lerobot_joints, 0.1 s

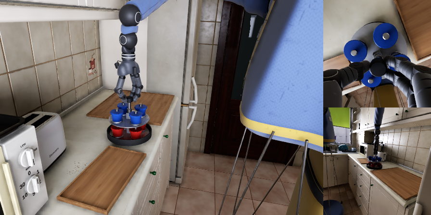R joints 110 28 -124 115 -60 5 -78, 677 -111 1095, 0 1 -100, -32 -95 -1, 25, tips 0 -25 176, 15 22 178, -15 24 178. Torso joints 903. Base. Camera 156 759 1462, 35 -86 -38, -92 -39 4
{"j1.pos": 109.7, "j2.pos": 27.9, "j3.pos": -124.2, "j4.pos": 115.0, "j5.pos": -60.4, "j6.pos": 5.3, "j7.pos": -78.2, "grip.pos": 16, "thumb_x.pos": 0.0, "thumb_y.pos": -24.6, "thumb_z.pos": 176.0, "index_x.pos": 15.2, "index_y.pos": 22.2, "index_z.pos": 177.6, "middle_x.pos": -15.2, "middle_y.pos": 23.8, "middle_z.pos": 178.1, "t1.pos": 902.7, "forward.pos": 0.0, "left.pos": 0.0, "turn_left.pos": 0.0}

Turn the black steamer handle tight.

{"j1.pos": 108.2, "j2.pos": 28.6, "j3.pos": -122.0, "j4.pos": 114.8, "j5.pos": -62.6, "j6.pos": 5.1, "j7.pos": -53.6, "grip.pos": 7, "thumb_x.pos": 0.0, "thumb_y.pos": -14.4, "thumb_z.pos": 173.0, "index_x.pos": 15.2, "index_y.pos": 13.8, "index_z.pos": 175.1, "middle_x.pos": -15.2, "middle_y.pos": 15.1, "middle_z.pos": 175.7, "t1.pos": 902.9, "forward.pos": -0.1, "left.pos": 0.0, "turn_left.pos": 0.0}
